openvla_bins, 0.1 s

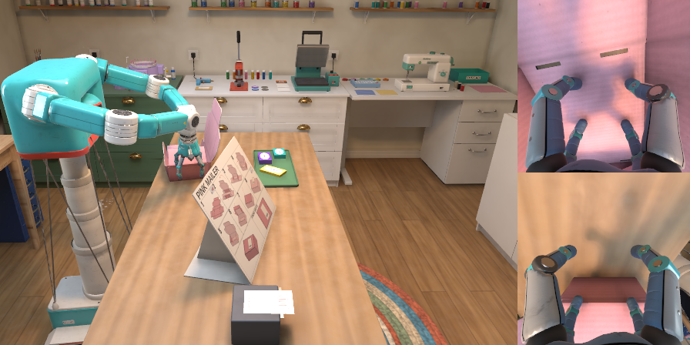R -264 -11 1626, -4 84 55, -85 -32 42, 104, tips 0 -56 123, 56 0 123, 0 62 122, -57 0 123. L -305 -54 1859, -1 90 43, 67 -31 67, 79, tips 0 47 123, 47 0 123, 0 -46 123, -47 0 123. Base. Camera 773, 1 -90 -43

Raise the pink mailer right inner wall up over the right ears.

128 128 128 128 128 128 201 128 128 128 128 128 128 128 127 128 128 128 128 128 128 128 128 128 128 163 128 128 128 128 128 128 128 128 128 129 128 128 128 128 128
